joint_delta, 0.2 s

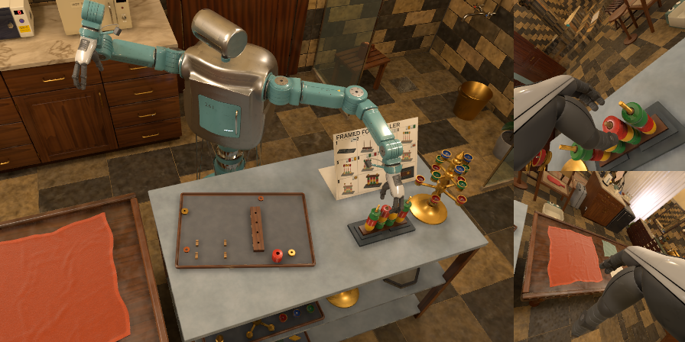R joints 122 58 -54 93 84 -115 31, 444 -363 1315, 0 0 -100, 100 0 0, 96, tips 15 -12 123, 21 106 124, 4 106 125. L joints 97 109 -91 73 86 -50 11, 299 781 986, 2 0 -100, -72 -69 -1, 55, tips 15 -12 124, 24 -82 125, 6 -81 125. Torso joints 292. Base. Camera 1449 569 2281, -64 -18 -75, -35 94 7

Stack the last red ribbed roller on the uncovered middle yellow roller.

R500499500500500500500500 L479494546571443462593501t500501500i500499500m500499500
